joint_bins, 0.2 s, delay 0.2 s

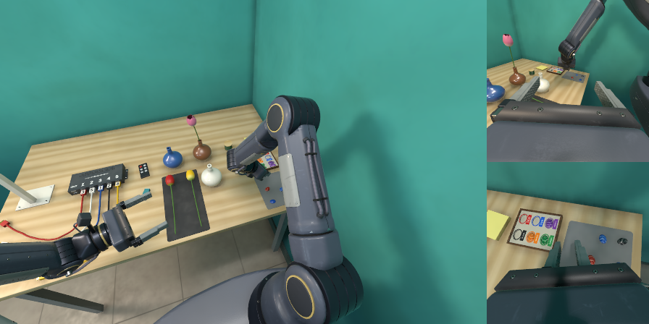R joints 1 56 -3 94 96 -57 141, 528 -337 59, 15 -64 -76, -98 -22 -1, 27. L joints 24 40 1 121 75 69 16, 414 93 220, 25 -96 -9, -97 -25 0, 110. Torso joints 505. Camera 45 -30 775, 60 -25 -76, -39 -92 0

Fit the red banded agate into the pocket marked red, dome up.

127 129 124 145 104 133 146 62 128 128 128 128 128 128 128 255 128
